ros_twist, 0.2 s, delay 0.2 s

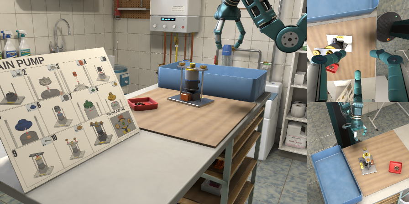R 530 129 264, 0 0 -100, -91 41 0, 69, tips 0 -43 153, 37 22 153, -37 21 153. Base. Camera -91 1160 371, 67 -68 -29, -71 -70 2

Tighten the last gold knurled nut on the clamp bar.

finished: true
